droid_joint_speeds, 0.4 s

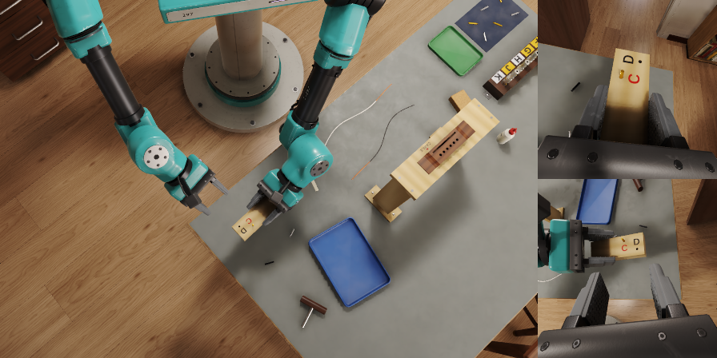R joints 5 39 99 -126 -21 -91, 759 -162 229, 48 53 -70, 60 -78 -17, 50. L joints -12 59 93 -69 -24 -155, 790 -57 125, 47 -71 -52, -83 -55 0, 45. Camera 1011 -91 1337, -24 5 -97, 18 98 1

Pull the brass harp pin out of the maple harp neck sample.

[-0.02, 0.32, -0.50, -0.32, -0.43, -0.24, 0.47, 0.00, 0.00, 0.00, 0.00, 0.00, 0.00, 0.63]
